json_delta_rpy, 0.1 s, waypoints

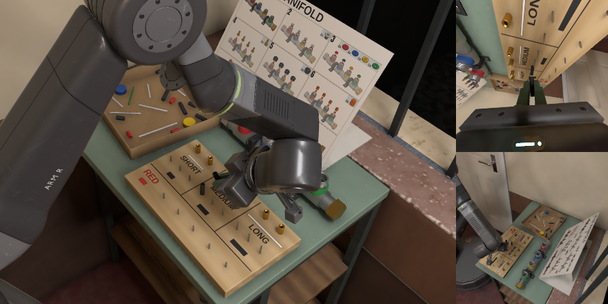R 516 -172 112, 22 64 -74, -98 13 -17, 9. Base. Camera -67 -443 855, 63 29 -72, 47 -88 7

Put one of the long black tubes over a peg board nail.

{"arm": {"position": {"x": -18.8, "y": -42.1, "z": -10.8}, "rotation": {"roll": 11.4, "pitch": 2.1, "yaw": -5.6}, "grip": 0.00}, "base": {"forward": 0.2, "left": 0.8, "turn_left": -0.1}}
